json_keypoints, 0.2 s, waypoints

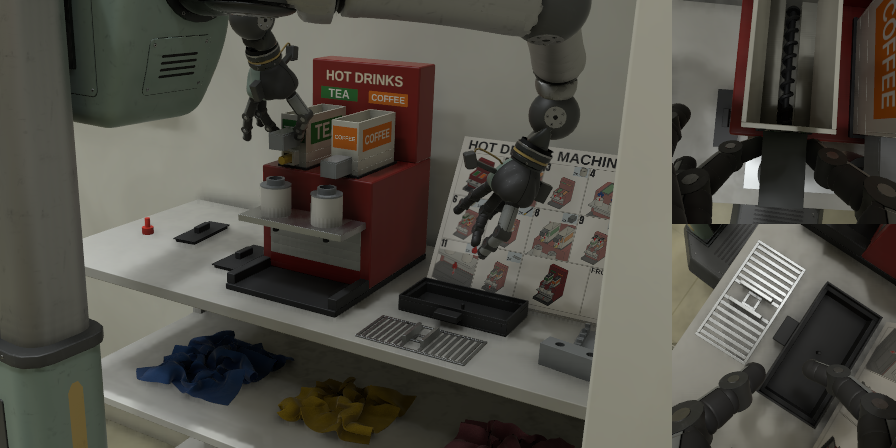R 525 -321 151, -21 35 -91, 75 65 8, 28, tips 0 -24 144, 23 102 129, 0 22 146, -23 103 129. L 510 72 286, 44 3 -90, 8 -100 0, 25, tips 0 22 144, 23 -78 144, 0 -21 146, -23 -79 145. Base. Camera -630 -861 576, 77 56 -30, 59 -81 2
{"right": {"points": [550.2, -363.5, 260.7, 506.4, -337.0, 149.5, 542.8, -305.4, 153.2], "thumb": [0.0, -23.9, 144.4], "index": [23.0, 102.5, 128.9], "middle": [0.0, 22.1, 146.4], "ring": [-23.0, 102.5, 128.9]}, "left": {"points": [457.2, 68.1, 393.9, 511.5, 49.5, 286.2, 507.8, 94.5, 286.0], "thumb": [0.0, 22.2, 143.7], "index": [23.0, -78.0, 144.5], "middle": [0.0, -20.6, 145.7], "ring": [-23.0, -79.2, 144.9]}, "base": [0.0, 0.0, 0.000]}

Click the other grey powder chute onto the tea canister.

{"right": {"points": [550.1, -365.3, 260.4, 506.1, -338.7, 149.2, 542.8, -307.0, 153.0], "thumb": [0.0, -24.3, 144.3], "index": [23.0, 102.3, 129.1], "middle": [0.0, 22.4, 146.4], "ring": [-23.0, 102.3, 129.1]}, "left": {"points": [457.4, 65.9, 393.3, 511.0, 55.7, 285.3, 508.5, 86.2, 285.5], "thumb": [0.0, -11.7, 125.8], "index": [23.0, -78.1, 144.4], "middle": [0.0, 28.7, 111.8], "ring": [-23.0, -78.8, 145.1]}, "base": [0.1, -0.2, 0.000]}
